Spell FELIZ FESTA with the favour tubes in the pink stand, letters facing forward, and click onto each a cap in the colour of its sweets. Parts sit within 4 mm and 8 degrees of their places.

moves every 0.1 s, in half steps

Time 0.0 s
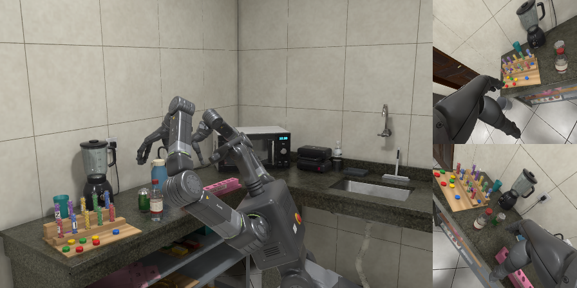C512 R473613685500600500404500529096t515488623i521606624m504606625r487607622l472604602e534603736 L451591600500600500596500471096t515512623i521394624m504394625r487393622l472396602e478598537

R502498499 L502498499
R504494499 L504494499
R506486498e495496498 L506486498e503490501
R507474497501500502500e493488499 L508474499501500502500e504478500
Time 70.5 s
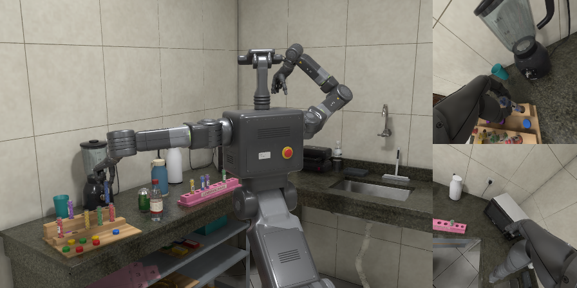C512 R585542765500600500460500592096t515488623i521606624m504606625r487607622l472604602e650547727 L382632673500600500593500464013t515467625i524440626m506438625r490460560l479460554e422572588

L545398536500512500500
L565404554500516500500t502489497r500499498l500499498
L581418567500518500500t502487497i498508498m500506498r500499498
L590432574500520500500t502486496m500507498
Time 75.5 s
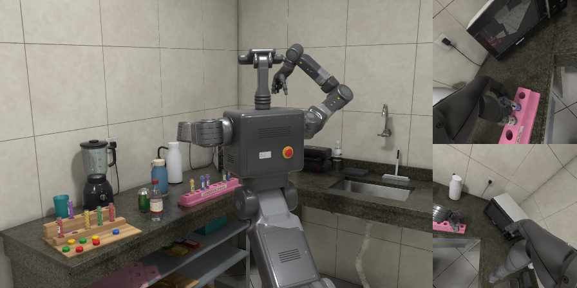C512 R585542765500600500460500592096t515488623i521606624m504606625r487607622l472604602e650546727 L519648784500600500514500401013t515467625i524440626m506439625r490457556l478458551e470582701

L499526498e507536495
L499514496
L499504496
hold
hold
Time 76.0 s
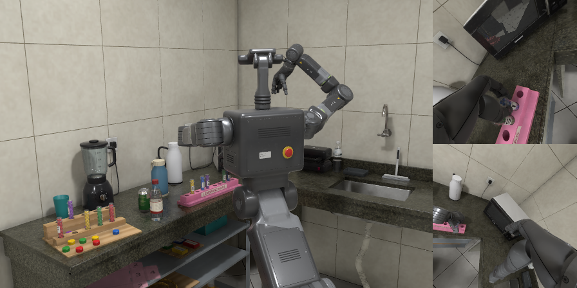C512 R585542765500600500460500592096t515488623i521606624m504606625r487607622l472604602e650546727 L519651784500600500514500401013t515467625i524440626m506439625r490457556l478458551e470587700

L499500498t501492498i499504499m500503499
Lt500501500i500501500m500501500e504514499
Li500499500m500499500
L497502497t500501500i500498500m500498500e503518497
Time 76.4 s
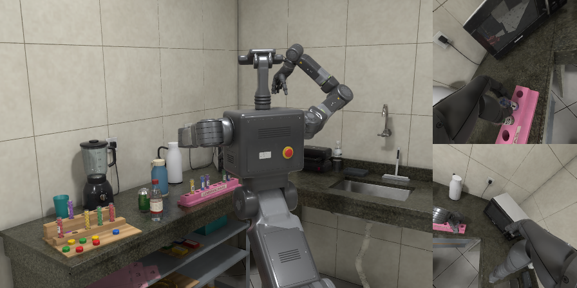C512 R585542765500600500460500592096t515488623i521606624m504606625r487607622l472604602e650546727 L519652784500600500514500401016t515470625i524439626m506438626r490457556l478458551e471588700

Lt500501500i500497500m500497500e503512497
L499496496t500502500i500497500m500497500
L499478498t500508500i500492500m500492500r500502504l500501503
L499458498499500498500t500508499i500491499
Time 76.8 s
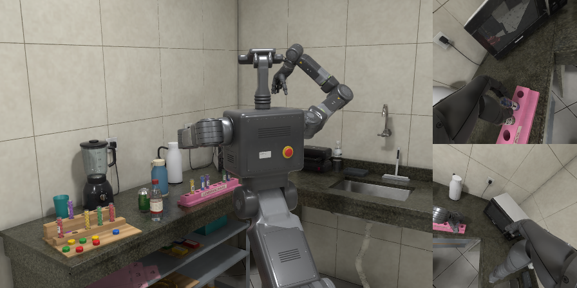C512 R585542766500600500460500592096t515488623i521606624m504606625r487607622l472604602e650546727 L519650784500600500514500401027t515474625i524433626m506432626r490458558l478459552e470589699

L493438494499498498500i500494499r500502507l501502506
L483430485499496498500r500500504l500501503
L457434468500488500500r500500504l500500503
L431448446500480500500l500500502e429468474
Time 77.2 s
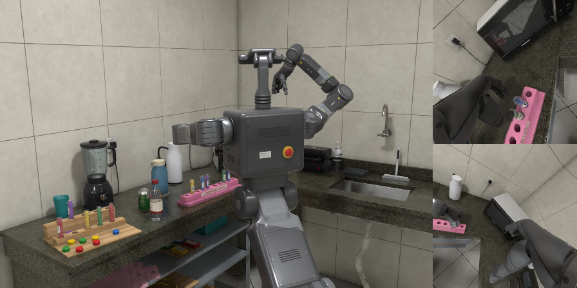C512 R585542766500600500460500592096t515488623i521606624m504606625r487607622l472604602e650546727 L514637780500600500519500402034t515478624i524429625m506429626r490459563l478460557e464584698

L408460431500474500500r500500502e413476460
L395470421500470500500e409480450
L394480418498468501500r500501501l500500501e415488444
L395484415498468501500e419490438
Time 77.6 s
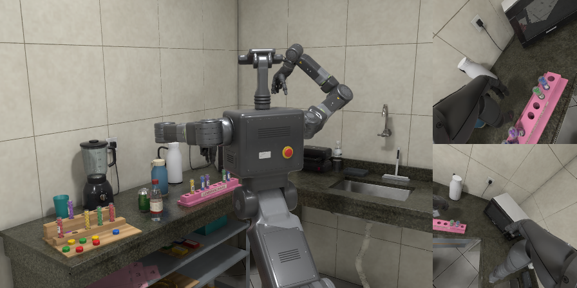C512 R585542765500600500460500592096t515488623i521606624m504606625r487607622l472604602e650546727 L493632765500600500539500408034t515478624i524429625m506429626r490459565l478460558e446580689

L395486415498468501500r500501501e423492432
L394490413498468501500l501501501e428494428
L396492412498468501500e432494422
L395496411499468498500e435496414
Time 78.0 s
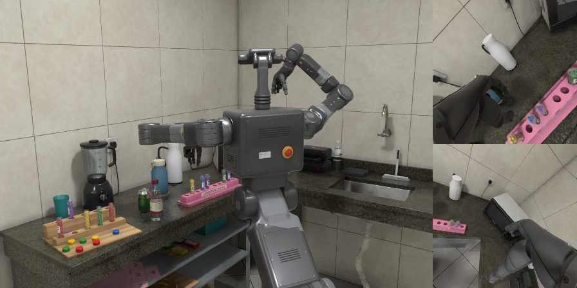C512 R585542765500600500460500592096t515488623i521606624m504606625r487607622l472604602e651546727 L473630748500600500558500419034t515478624i524429625m506429626r490460566l479461559e431578674

L396496408499468498500e443496411
L400498407498468501500e448494409
L402498406498468501500e452490403
L404498405498468501500
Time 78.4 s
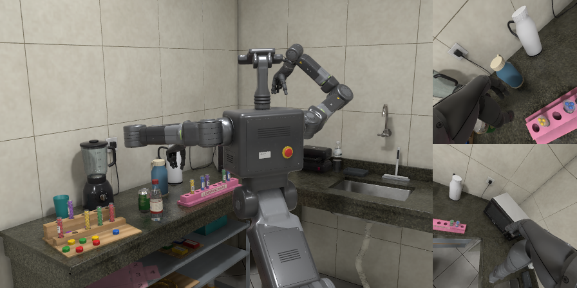C512 R585542765500600500460500592096t515488623i521606624m504606625r487607622l472604602e651546727 L453630730500600500575500433034t515478624i524429625m506429626r490460566l479461559e420577655

L404498405498468501500
L406498404498470501500
L407500402500470500500
L410500400500470500500
